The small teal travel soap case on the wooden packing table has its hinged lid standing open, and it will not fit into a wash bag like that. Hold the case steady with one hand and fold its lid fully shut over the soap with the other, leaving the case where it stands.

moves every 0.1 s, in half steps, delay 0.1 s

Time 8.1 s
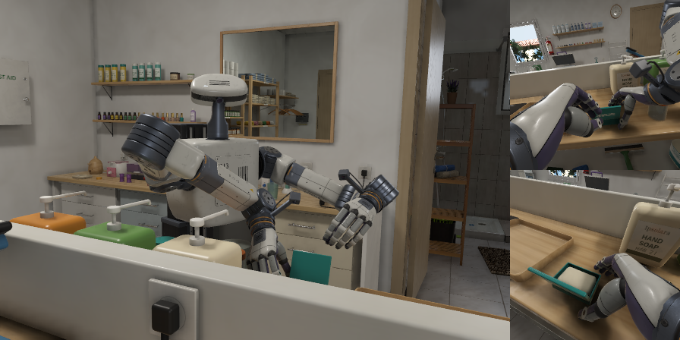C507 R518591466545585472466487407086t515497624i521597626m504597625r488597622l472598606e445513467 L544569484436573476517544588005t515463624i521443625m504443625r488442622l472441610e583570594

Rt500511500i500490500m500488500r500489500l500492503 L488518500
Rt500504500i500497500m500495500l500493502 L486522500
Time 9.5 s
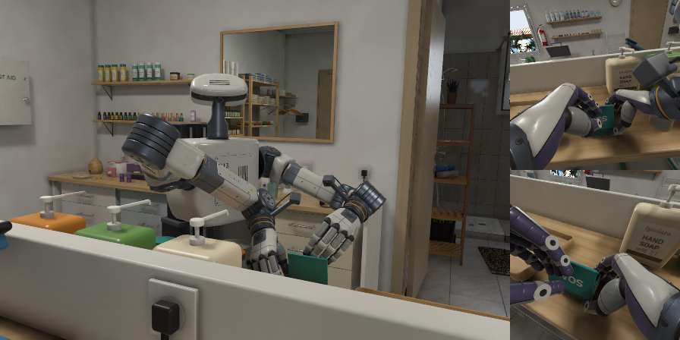C507 R518591466545585472467487407056t515513624i521585625m504582625r488577622l473578609e445513467 L531574472437576484518535592005t515463624i521443625m504443625r488442622l472441610e576566580

Rt500503500i500498500 L479508456519498495500
Rm500497500 L481516458517500495500
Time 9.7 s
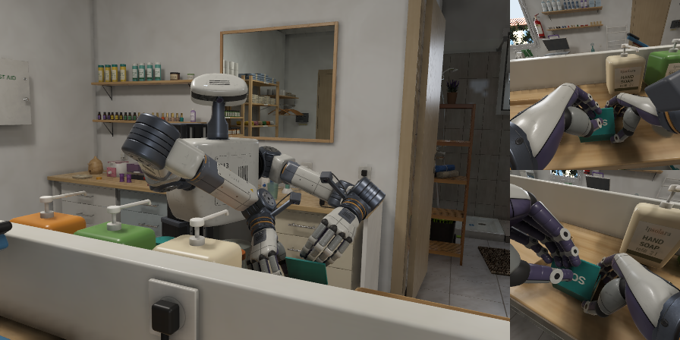C507 R518591466545585472467487407057t515511625i521584625m504582625r488577622l473578609e445513467 L529573468438578489519528594005t515463624i521443625m504443625r488442622l472441610e573562574

Rt499503500 L484522465515500497500
Rt499502500i500499500 L487522471515500497500e467472466
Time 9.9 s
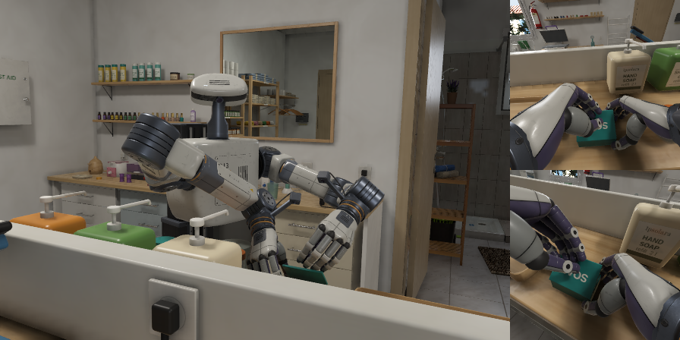C507 R518591466545585472467487407057t515511625i521584625m504582626r488577622l473578609e445513467 L527575463439579494519522596005t515463624i521443625m504443625r488442622l472441610e568559569

L491522480513500496500e476470473
L495518485509500497500e481478480
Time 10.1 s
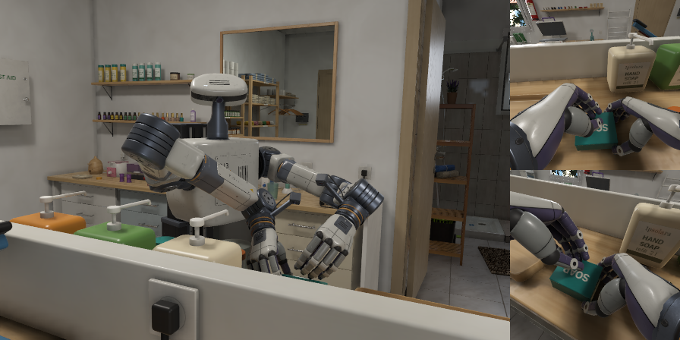C507 R518591466545585472467487407058t515511625i521584625m504582626r488577622l473578609e445513467 L526578461440580499519516597005t515463624i521443625m504443625r488442622l472441610e565557565

Rt499505499i500498500 L495516491506500499500e488486490
Ri500497500 L497514493504498499500e493490493
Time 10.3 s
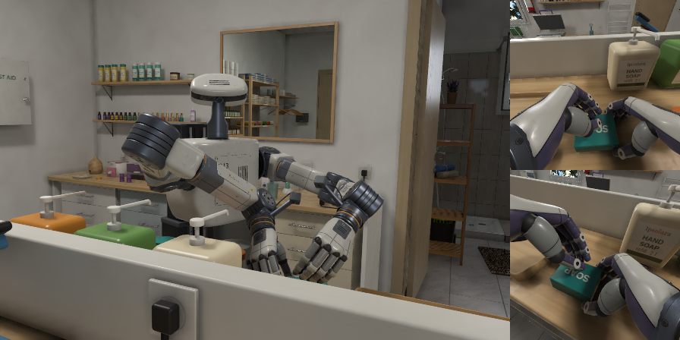C507 R518591466545585472467487407058t515511625i521584625m504582626r488577622l473578609e445513467 L525580459441580502520512597005t515463624i521443625m504443625r488442622l472441610e563554562

L499510496e497494495
Rt499504500 L500510498e499498496
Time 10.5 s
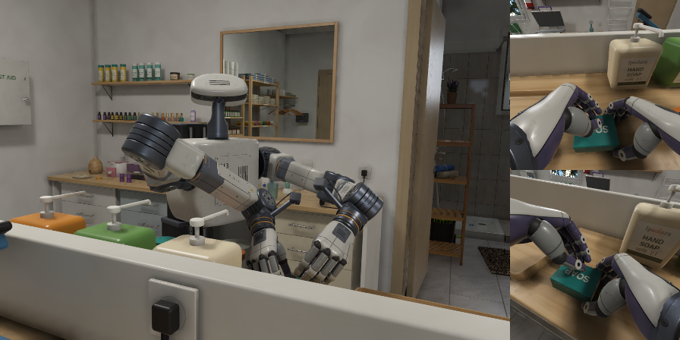C507 R518591466545585472467487407058t515511624i520584625m504582626r488577622l473578609e445513467 L525581458441581503519511598005t515463624i521443625m504443625r488443621l472441610e561553561

Rt499503500i501498500
R500500500500500500500
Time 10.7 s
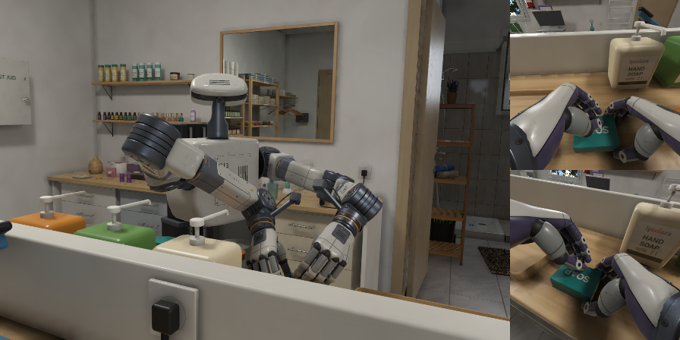C507 R518591466545585472467487407058t515511624i520585625m504581626r488577622l473578609e445513467 L525581458441581503519511598005t515463624i521443625m504443625r488444621l472441610e561552561

Rt499503500m500498499
Lr499497501
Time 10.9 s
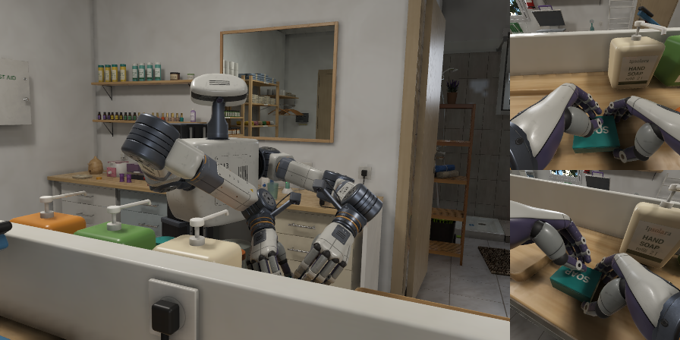C507 R518591466545585472466487407058t515510624i521585625m504581625r488577622l473578609e445513467 L525582458441581503519511598005t515463624i521443625m504443625r488444621l472441610e562552561

Ri500498500m500499500
Rt499501500i500499500 L502498500t500512500i500488500m500488500r499486501l500489500
Rt500501500i500499500m500500501 L502484500t500524500i500478500m500476500r498470500l500482500e504480499
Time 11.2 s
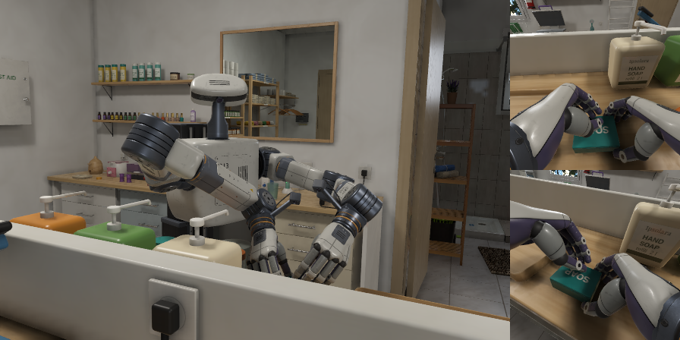C507 R518591466545585472466487407059t515510624i521585625m504581625r488577622l473578609e445513467 L525582458441581503519511598006t515464624i521443625m504443625r487443621l472440610e562552561

R500498502t500498500i500502500m500502500r500502500l500502500 L506464501t500534500i500471501m500471501r500461498l500471499e508460499
R498494502t500496500i500505500m500504500r500505500l500505500 L513446504t500529500i500472500m500473500r501470498l500476498e512450502
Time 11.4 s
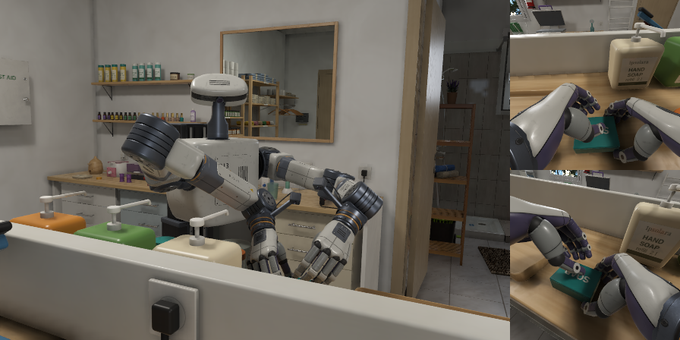C507 R518591466545585472467487407059t515510624i521585625m504582626r488577622l473578609e445513467 L525579458441581503519510598038t515479625i521427626m504426625r486423622l472427610e562551561

R491480505t500489500i500511500m500512500r500516500l500512500 L521434510r501487500l501485497e515450507
R484460511t500487500i500513500m500514500r500518500l500518497 L526430515m500491499l501492497
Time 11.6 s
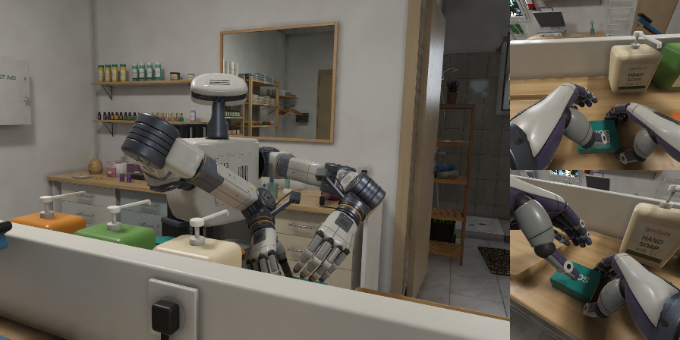C507 R518590466545585472467487407065t515507624i521589625m504585626r488580622l473582609e445513467 L527573459441581503519511598075t515499625i521409626m504409626r487403620l472409609e563546562

R482444521t500491500i500507500r500514500 L531432518r500502501
R488434532 L533438518m500499500
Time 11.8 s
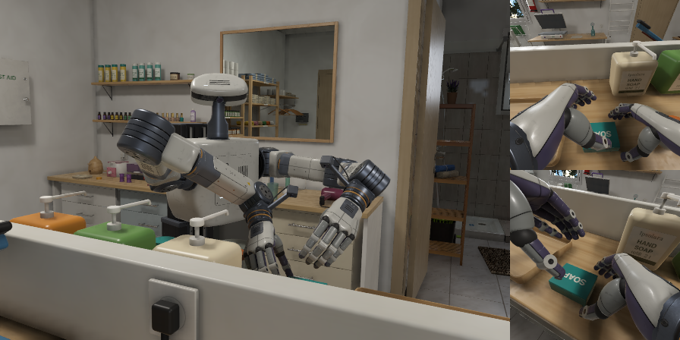C507 R516585467545585472467487407084t515498624i521598625m504595626r488594622l472594607e442511468 L530566460441581503519511598083t515503625i521405626m504405625r487402621l473406607e565541563

R496438544i500498500 L534446516
R504446549 L530460513
